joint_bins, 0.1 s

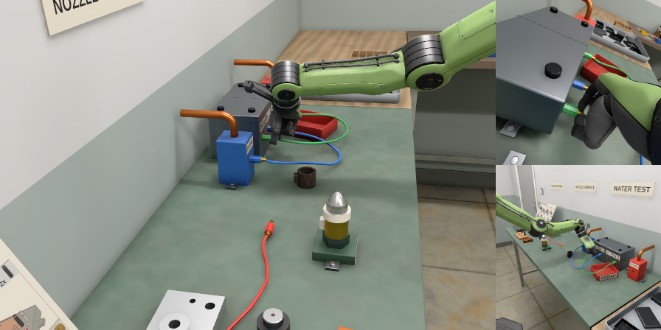R joints 31 42 48 -86 111, 456 -643 901, 21 -9 -97, -64 -76 -7, 0, tips 17 38 105, 19 55 108, 6 45 63, -10 43 55. Torso joints 791. Base. Camera 896 402 1417, -29 -84 -45, -93 35 -5

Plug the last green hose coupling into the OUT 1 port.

128 128 128 128 128 0 128 120 131 126 138 131 128 127 131 128 126 130 128 128 128 128
